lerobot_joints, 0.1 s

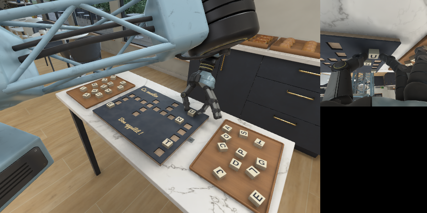R joints 54 77 59 70 123 -96 -68, 670 -338 47, -50 9 -86, -25 -97 5, 32, tips 0 -29 176, 30 114 165, 0 26 178, -30 115 165. Torso joints 547. Camera 58 -404 485, 76 29 -58, 36 -93 1
{"j1.pos": 54.3, "j2.pos": 77.4, "j3.pos": 59.0, "j4.pos": 70.4, "j5.pos": 122.7, "j6.pos": -95.6, "j7.pos": -68.3, "grip.pos": 21, "thumb_x.pos": 0.0, "thumb_y.pos": -29.1, "thumb_z.pos": 175.9, "index_x.pos": 30.3, "index_y.pos": 114.3, "index_z.pos": 165.2, "middle_x.pos": 0.0, "middle_y.pos": 26.4, "middle_z.pos": 178.4, "ring_x.pos": -30.3, "ring_y.pos": 114.5, "ring_z.pos": 165.0, "t1.pos": 546.9}

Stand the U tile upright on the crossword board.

{"j1.pos": 54.2, "j2.pos": 76.4, "j3.pos": 59.5, "j4.pos": 70.0, "j5.pos": 123.3, "j6.pos": -96.6, "j7.pos": -68.6, "grip.pos": 25, "thumb_x.pos": 0.0, "thumb_y.pos": -32.6, "thumb_z.pos": 175.9, "index_x.pos": 30.3, "index_y.pos": 120.3, "index_z.pos": 160.2, "middle_x.pos": 0.0, "middle_y.pos": 29.2, "middle_z.pos": 178.4, "ring_x.pos": -30.3, "ring_y.pos": 120.5, "ring_z.pos": 160.0, "t1.pos": 547.0}
